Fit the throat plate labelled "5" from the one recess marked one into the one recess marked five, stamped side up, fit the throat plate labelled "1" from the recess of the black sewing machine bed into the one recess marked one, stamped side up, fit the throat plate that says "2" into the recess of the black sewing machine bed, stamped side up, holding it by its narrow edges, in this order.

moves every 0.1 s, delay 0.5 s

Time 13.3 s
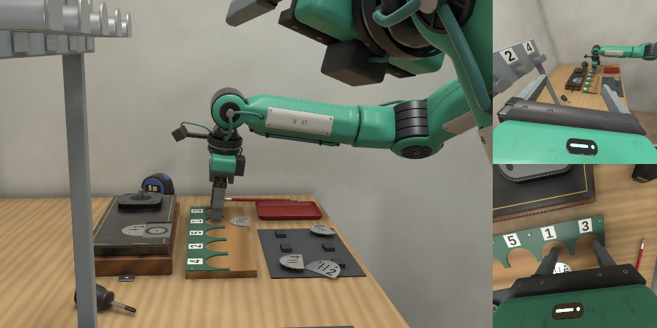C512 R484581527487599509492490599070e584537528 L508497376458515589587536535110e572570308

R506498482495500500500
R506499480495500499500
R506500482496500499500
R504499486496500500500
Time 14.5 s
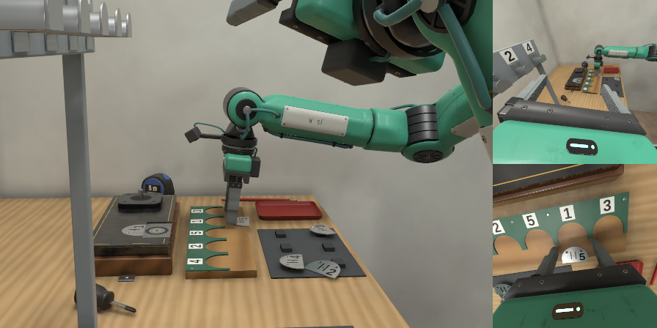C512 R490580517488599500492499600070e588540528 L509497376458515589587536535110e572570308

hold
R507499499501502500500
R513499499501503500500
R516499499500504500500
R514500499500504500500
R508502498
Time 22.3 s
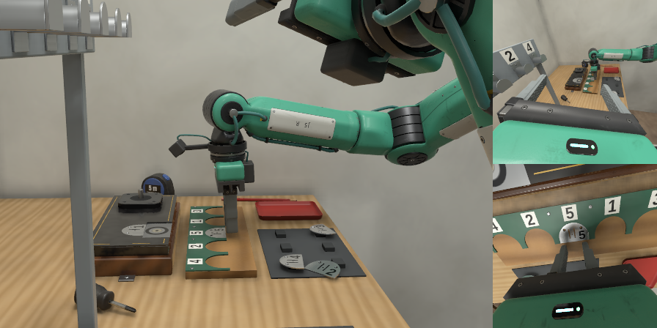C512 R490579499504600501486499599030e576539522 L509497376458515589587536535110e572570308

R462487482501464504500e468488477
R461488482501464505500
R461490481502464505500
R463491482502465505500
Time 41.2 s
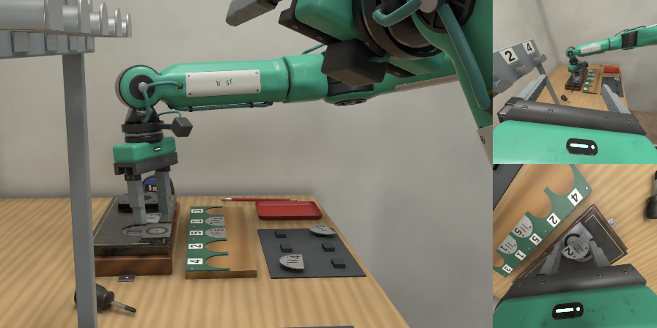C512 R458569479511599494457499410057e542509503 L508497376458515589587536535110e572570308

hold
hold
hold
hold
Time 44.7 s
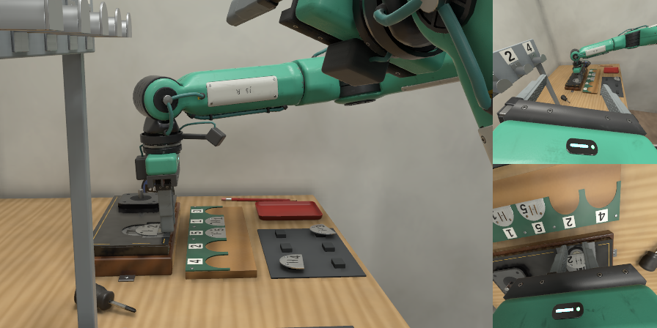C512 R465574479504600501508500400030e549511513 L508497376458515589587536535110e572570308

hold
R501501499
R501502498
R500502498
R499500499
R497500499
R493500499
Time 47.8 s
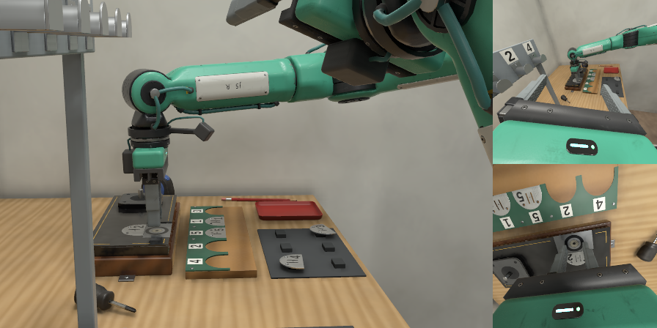C512 R460568478499600501508501400031e548508513 L508497376458515590587536535110e572570308

R515476496502500517500
R511483497502500512500
R508488498501500509500
R504493498
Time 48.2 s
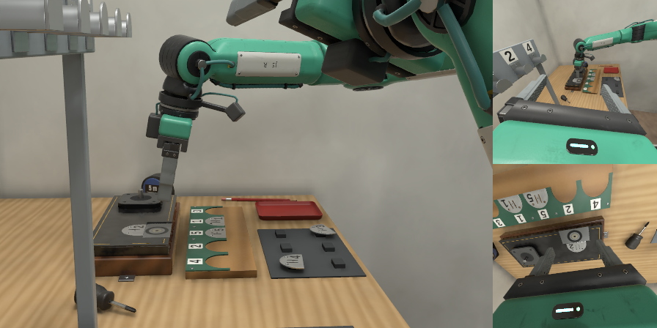C512 R467553477473596505508507401106e561503527 L509497376458515590587536535110e572570308

hold
hold
hold
hold
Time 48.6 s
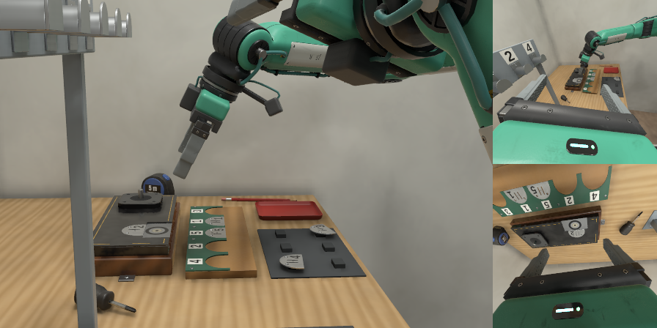C512 R472544476452587508505512401110e569502533 L509497376458515589587536535110e572570308

hold
hold
R501499498
hold
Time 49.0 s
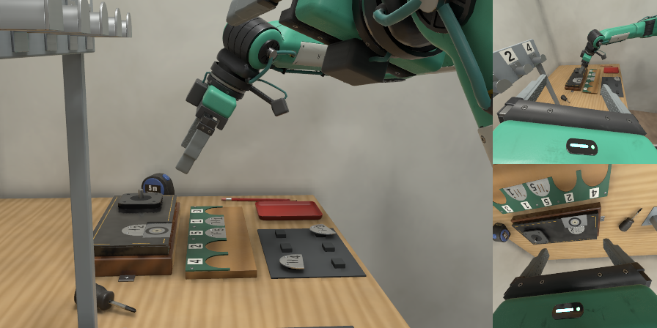C512 R473543476450586508505512401110e569502534 L509497376458515589587536535110e572570308

hold
hold
hold
hold
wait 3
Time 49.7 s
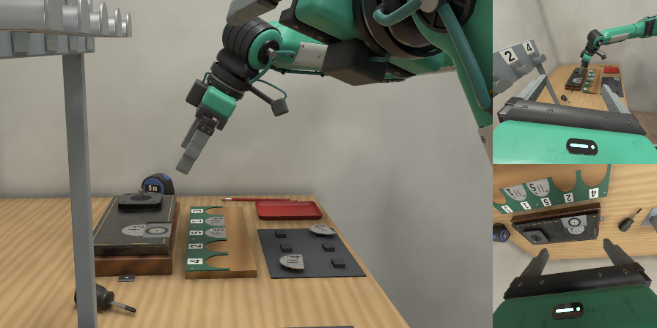C512 R473543476450586508505512401110e569502534 L508497376458515589587536535110e572570308

hold
hold
hold
hold
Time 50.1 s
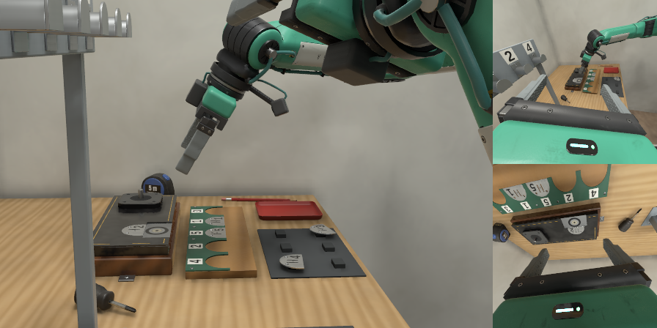C512 R473543476450586508505512401110e569502534 L508497376458515589587536535110e572570308

hold
hold
hold
hold
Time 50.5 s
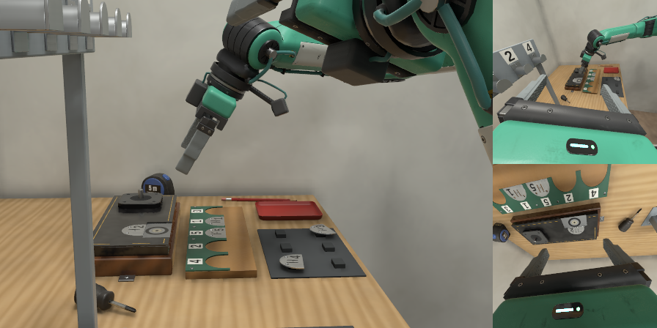C512 R473543476450586508505512401110e569502534 L508497376458515589587536535110e572570308

done
